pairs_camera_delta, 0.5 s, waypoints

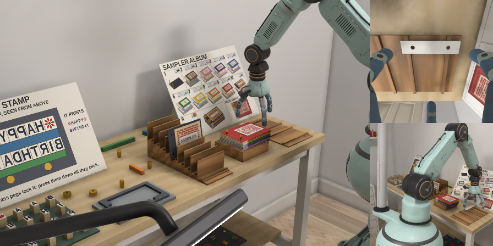R 278 -31 2112, 6 90 43, -23 -41 88, 130, tips 0 -74 147, 63 36 146, -63 36 147. Base. Camera 821, 1 -93 -38

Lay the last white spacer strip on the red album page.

position x=+1 y=+32 z=+12 grip=-11 thumb thumb_x=+0 thumb_y=+7 thumb_z=+0 index index_x=-5 index_y=-3 index_z=+0 middle middle_x=+3 middle_y=-2 middle_z=+0 | base forward=+0 left=+0 turn_left=+0.0
